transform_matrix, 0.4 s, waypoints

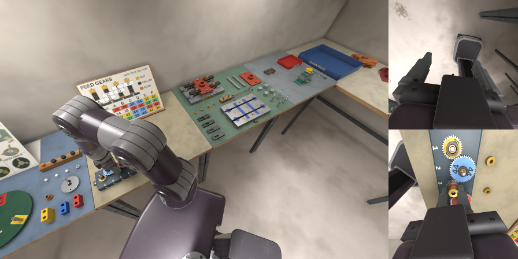R 433 -229 84, 0 0 -100, 84 -55 0, 22. L 356 284 237, 0 0 -100, 0 -100 0, 94. Base. Head -72 54. Camera -37 -69 826, 18 -55 -81, -95 -30 0
right matrix: 0.548 0.836 0.001 0.433 0.836 -0.548 -0.003 -0.229 -0.002 0.002 -1.000 0.084; gripper: 0.022
left matrix: 1.000 0.000 -0.002 0.356 0.000 -1.000 -0.001 0.284 -0.002 0.001 -1.000 0.237; gripper: 0.094
base: 0.000 0.000 0.000
head: -1.263 0.950

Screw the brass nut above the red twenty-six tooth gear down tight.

right matrix: 1.000 0.022 0.002 0.434 0.022 -1.000 0.001 -0.228 0.002 -0.001 -1.000 0.083; gripper: 0.000
left matrix: 1.000 0.000 -0.002 0.356 0.000 -1.000 0.000 0.284 -0.002 0.000 -1.000 0.237
